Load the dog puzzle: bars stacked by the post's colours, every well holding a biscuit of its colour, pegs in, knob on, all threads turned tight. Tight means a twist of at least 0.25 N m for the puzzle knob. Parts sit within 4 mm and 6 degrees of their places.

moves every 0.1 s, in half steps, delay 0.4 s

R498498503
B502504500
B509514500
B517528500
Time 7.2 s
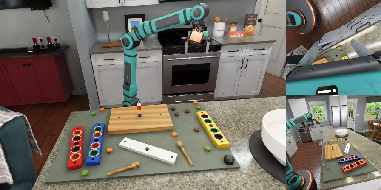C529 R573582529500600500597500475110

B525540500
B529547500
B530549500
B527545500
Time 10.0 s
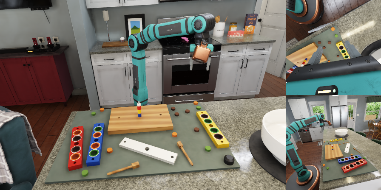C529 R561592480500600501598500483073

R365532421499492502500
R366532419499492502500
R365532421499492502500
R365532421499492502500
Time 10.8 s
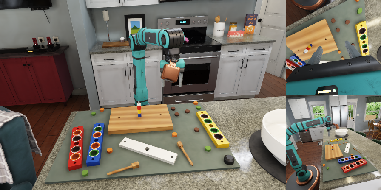C529 R521603455500600501600500491073

R366532419499492502500
R365532421499492502500
R366534419499492502500
R365534421497492501500
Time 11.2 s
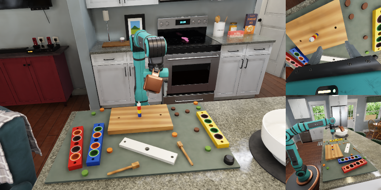C529 R501608443500600501600500495073

R366534419499492502500
R365532421499490502500
R366532419499490502500
R366534419
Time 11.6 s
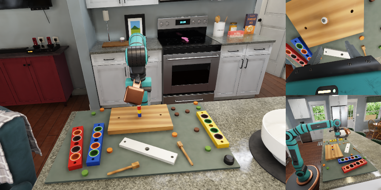C529 R481614430500600500600500499073

R368534420500492500500
R368534423500492500500
R373538427500492500500
R386542433499492502500
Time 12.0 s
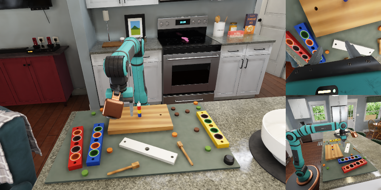C529 R461619418500600500600500504073

R415548451
R446550470499496502500
R473538486
hold
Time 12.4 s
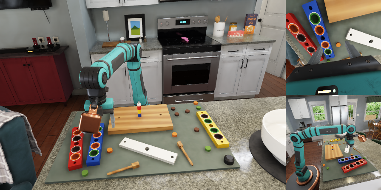C529 R441625406501600500600499508073

hold
hold
hold
hold
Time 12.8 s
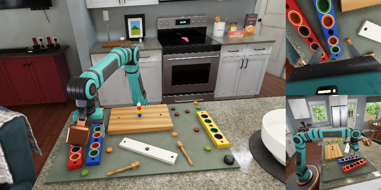C529 R435631402500600500599500510073

hold
R502496504
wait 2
R502518501
R503540499
R501560498
R503566499
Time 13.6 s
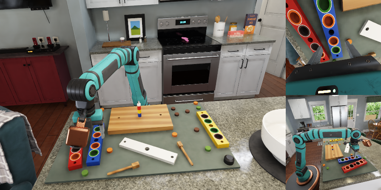C529 R434632402500600500599500510073

R500562500
R502552501
R501534503
R501518503
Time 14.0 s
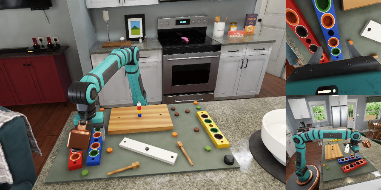C529 R435638401500600500599500510073

hold
R501500503500498500474
hold
hold
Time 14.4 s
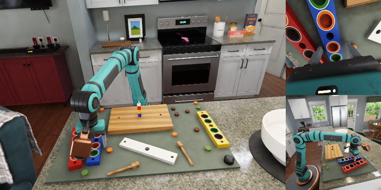C529 R435646401500600500599500510073

hold
hold
R500498500500500500495
hold
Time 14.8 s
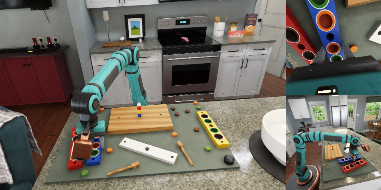C529 R435646401500600500599500511051

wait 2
R501474503500496500500
R505452506500488500500
R520426521500470500500
R538414536500452500500
R562416558500440500500
R582424574500436500500
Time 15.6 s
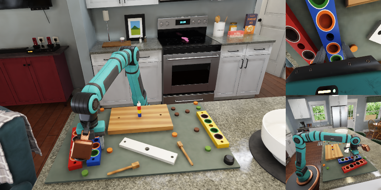C529 R435644401500600500599500513051

R596432586500434500500
R601440592500432500500
R605444595501432498500
R605448595501432498500
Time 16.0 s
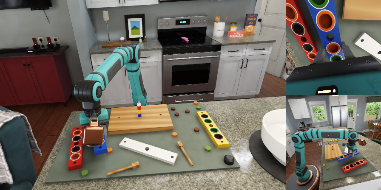C529 R442632408500600500592500539051

R606448596501432498500
R604446596501432498500
R605446597501432498500
R604446596502432501500
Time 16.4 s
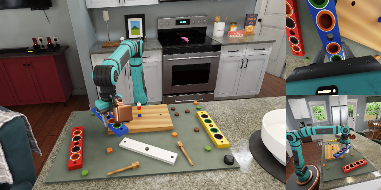C529 R458624422500600499572501569051

R605448595500432500500
R603450593500432500500
R593462587501436498500
R580480575501440498500
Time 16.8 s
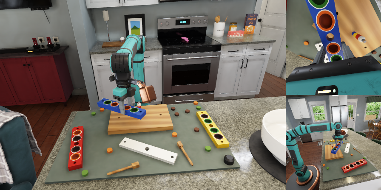C529 R472617434500600500547500588051

R555504550503454499500
R531522529503468499500
R513524514500482500500
R504518508
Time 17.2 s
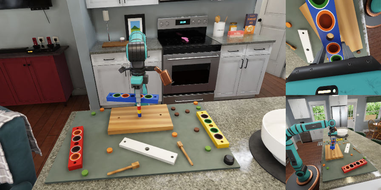C529 R488610449500600499510501600051

R501508506
hold
hold
hold
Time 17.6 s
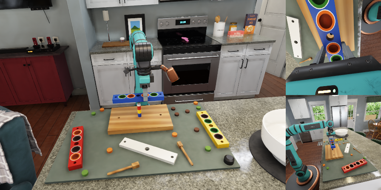C529 R492614453500600500495500600051

hold
hold
hold
hold
R498498503
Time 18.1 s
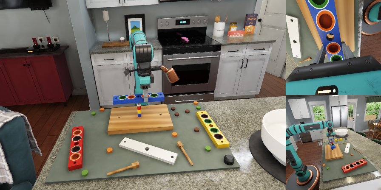C529 R492615453500600500495500600051

hold
hold
R499496502
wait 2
R499512502
R501528503502500501500
R499538504
R501544503
R499554502
R499568502
R499578502
